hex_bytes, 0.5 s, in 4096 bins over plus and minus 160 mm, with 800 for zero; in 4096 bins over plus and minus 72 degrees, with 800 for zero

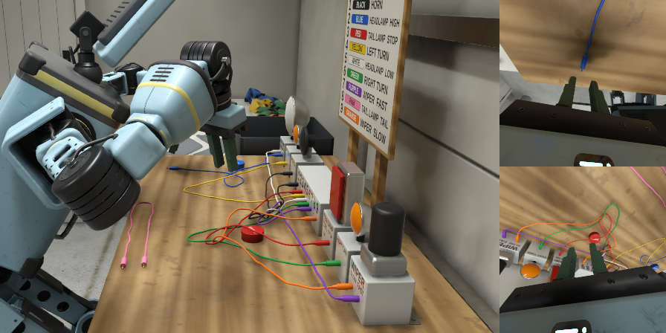R -39 297 983, 17 96 21, -76 0 65, 26. L -231 444 1613, -34 94 1, -6 -1 -100, 26. Base. Camera 519, 1 30 96, 100 -3 0

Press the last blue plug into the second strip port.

800800800800800800C308B77DB9A57FC8017F3C33800800800
